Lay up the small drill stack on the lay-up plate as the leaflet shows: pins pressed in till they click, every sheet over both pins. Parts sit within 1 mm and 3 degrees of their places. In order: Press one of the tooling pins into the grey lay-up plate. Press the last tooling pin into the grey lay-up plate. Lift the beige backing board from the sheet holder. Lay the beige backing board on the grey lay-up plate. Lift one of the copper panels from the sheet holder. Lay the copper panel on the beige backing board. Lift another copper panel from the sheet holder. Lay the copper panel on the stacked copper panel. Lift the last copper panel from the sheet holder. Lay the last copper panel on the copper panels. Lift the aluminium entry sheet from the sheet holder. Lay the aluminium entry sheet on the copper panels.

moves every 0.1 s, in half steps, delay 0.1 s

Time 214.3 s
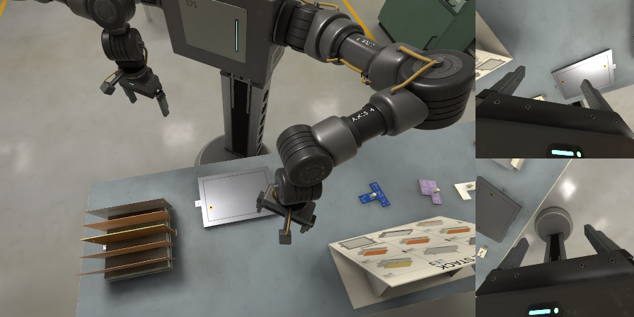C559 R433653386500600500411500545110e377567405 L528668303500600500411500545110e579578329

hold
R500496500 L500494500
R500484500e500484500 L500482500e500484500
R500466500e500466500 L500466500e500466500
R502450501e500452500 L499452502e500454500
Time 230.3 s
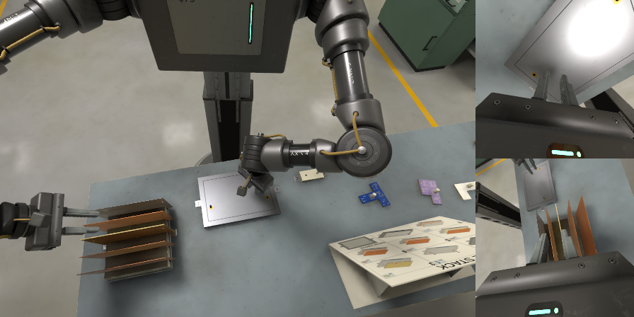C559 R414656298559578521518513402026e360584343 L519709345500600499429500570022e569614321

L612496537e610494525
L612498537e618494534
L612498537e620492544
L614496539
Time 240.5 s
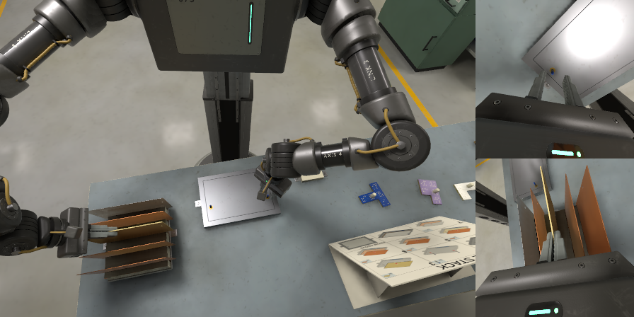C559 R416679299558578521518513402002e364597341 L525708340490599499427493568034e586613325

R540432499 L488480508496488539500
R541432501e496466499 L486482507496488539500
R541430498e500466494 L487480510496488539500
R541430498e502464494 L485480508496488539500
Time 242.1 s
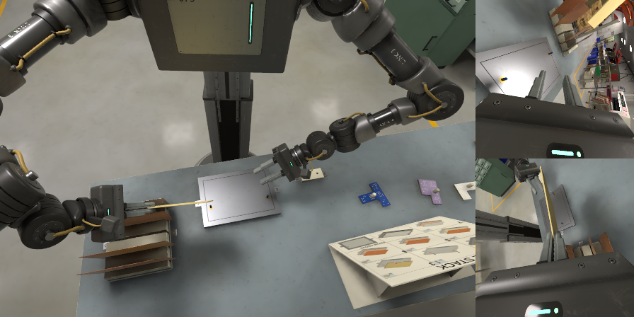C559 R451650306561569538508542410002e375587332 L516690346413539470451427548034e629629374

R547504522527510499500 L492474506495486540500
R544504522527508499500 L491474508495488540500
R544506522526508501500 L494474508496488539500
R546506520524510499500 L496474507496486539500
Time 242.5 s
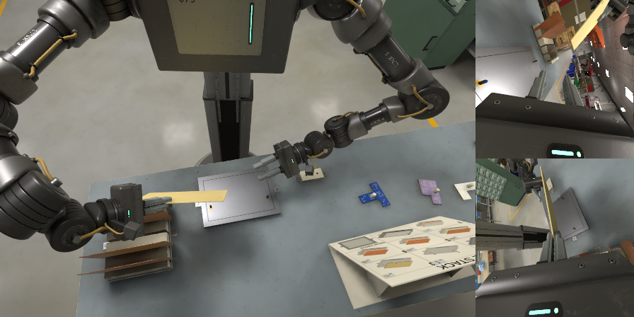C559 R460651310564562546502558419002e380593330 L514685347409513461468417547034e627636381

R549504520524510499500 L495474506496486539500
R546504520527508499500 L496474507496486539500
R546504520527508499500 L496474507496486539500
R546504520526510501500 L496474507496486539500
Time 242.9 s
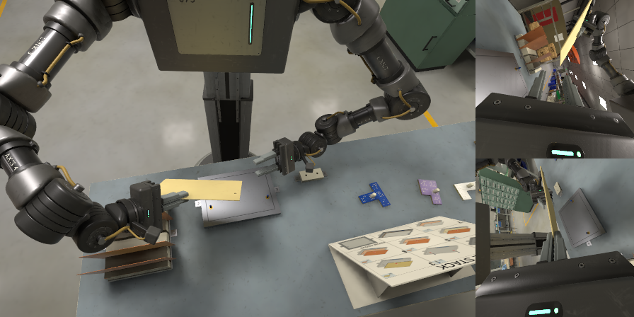C559 R470652314567553552497572431002e386599328 L514680348413488453486413547034e622645388

R549504520526510501500 L496476507496488539500
R546504520524508499500 L496476505496488536500e456546528
R543504518524508499500 L490474499495490530500
R535504514521508500500 L478474489498492521500
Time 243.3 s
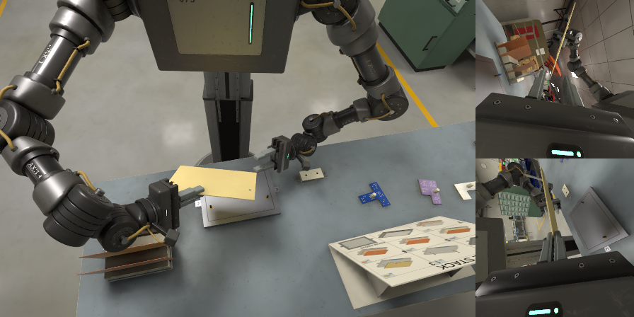C559 R479653318570544556493583444002e391606328 L513675349422466447504413549034e614654393

R525504511516506500500 L467476477500494513500
R513500506 L458476469
R506500502 L456476468
R502500501501500498500 L465482476
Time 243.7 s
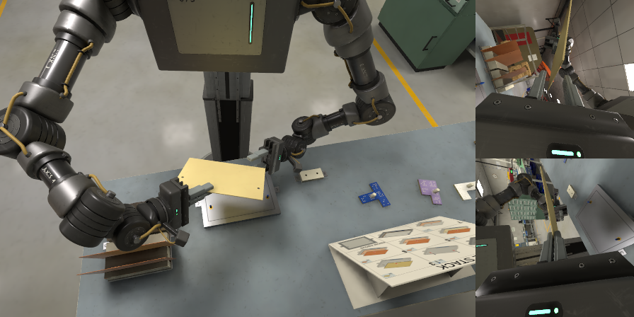C559 R483654320572540557491586450002e393609328 L505670344426462445508413549034e608658391

R500500500 L477488483
hold
L498498499
hold
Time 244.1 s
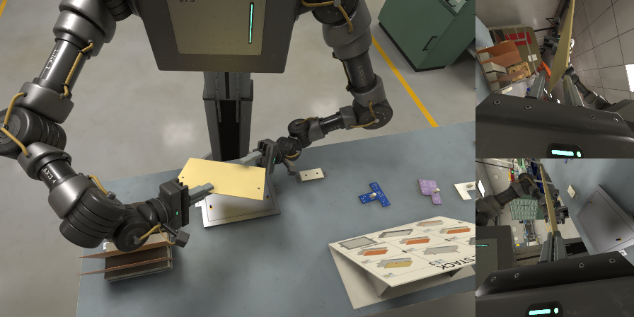C559 R483654320572539557492587451002e393610328 L502668342426462445508413549034e606658389

L500500500500500500466
hold
hold
hold
hold
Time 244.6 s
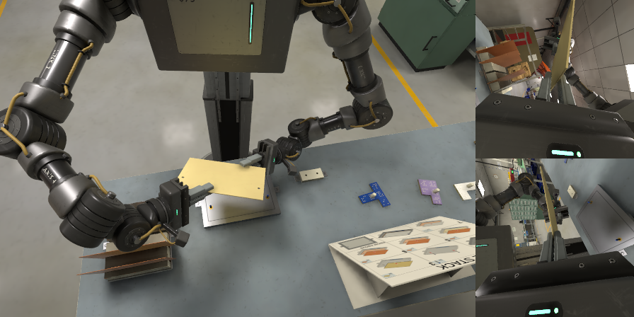C559 R483654319572540557491587451002e393610328 L502668342426462445508413549002e606658389

hold
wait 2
R499498502500500500524
hold
hold
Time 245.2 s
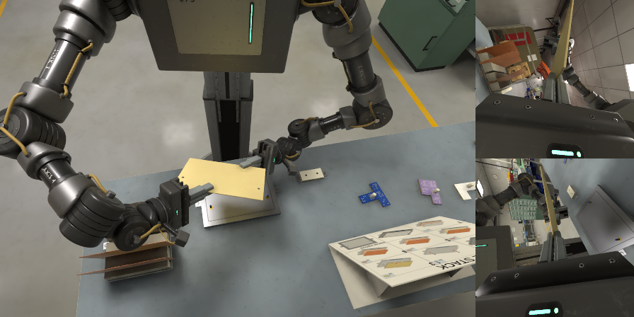C559 R483654320572540557491586450013e392610328 L502668342426462445508413549002e606658389

hold
hold
hold
R497498497
R491494492
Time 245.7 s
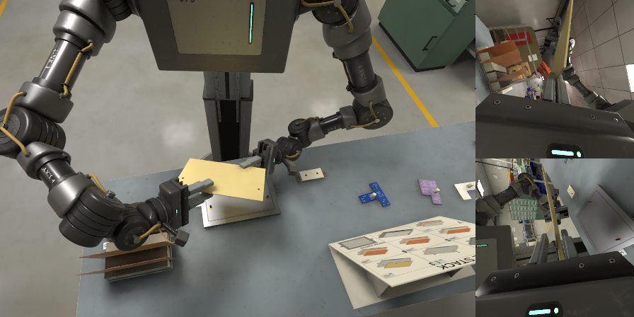C559 R482653320572540557491587451026e392609328 L502668342426462445508413549002e606658389

R480488483 L500500503
R467482474 L500504503503498500500
R464480472 L504516508510496501500
R470484477e495464490 L506532515520492501500
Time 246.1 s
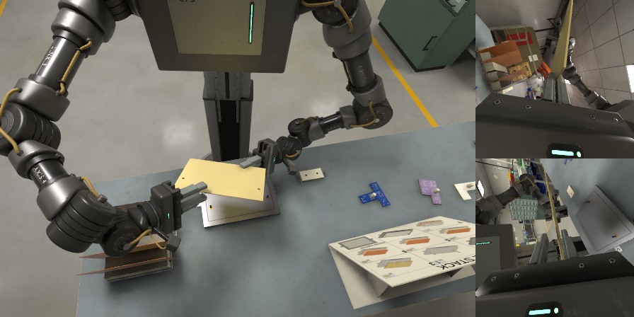C559 R477650315572540557491586451026e392604327 L503670342426464443507412547002e606659391

R482490487 L506546524528486500500
L508552528534484500500
L510556529536482501500e486516551
L510558529536484501500
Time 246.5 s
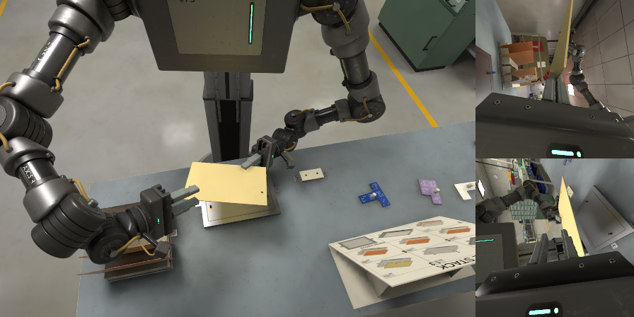C559 R475649313572540557492586450026e391601327 L504680347433478429504404527002e604662400

L510560529538484501500
L510560529537484500500
L510558532537482500500
L511560533537482500500
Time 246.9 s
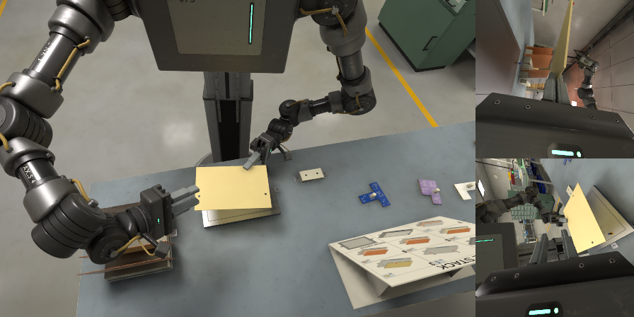C559 R475649313572540557491587451026e391601327 L506692353442498418502400501002e601664411

L508558531534484500500
L508554525528488500500e482508527
L507548516518492500500
L504540508510496501500
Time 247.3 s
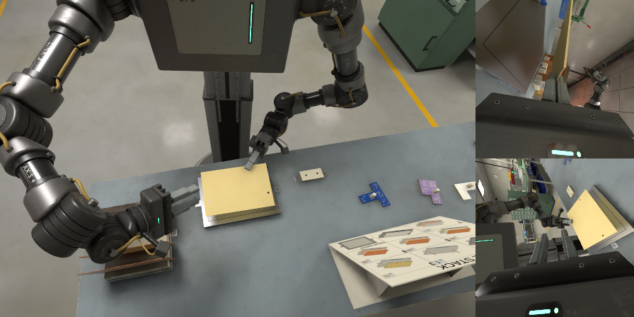C559 R475649313572540557492586451026e391601327 L508703358450515415503402481002e598666417

L502528501
L500516500
hold
L499500502
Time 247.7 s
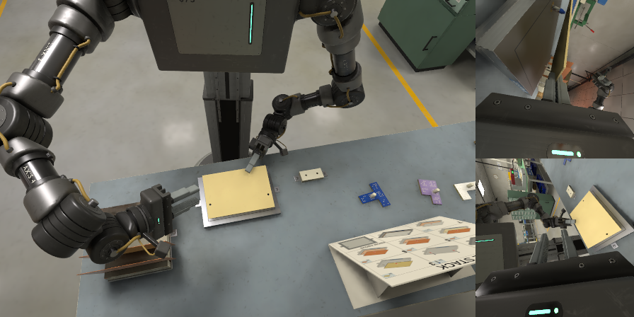C559 R475649313572540557491586451026e391601327 L508707359450516415504402479002e596666418

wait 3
R488504492496498499500 L500500500
R475512484490496499500
R453522468479492500500 L500502500500498500500
R435530459469488500500 L497504500
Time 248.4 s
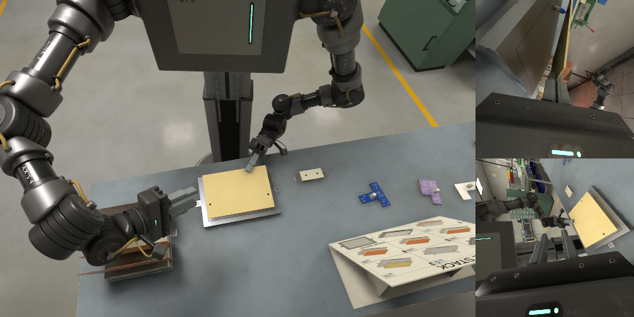C559 R471651311571542557493584447026e392598326 L508707359450516415504402480002e596666418

R420534449463486500500 L497506500
R415536446463486500500 L500508500
R416538445462486502500 L500510500
R419538444460486501500 L500510500
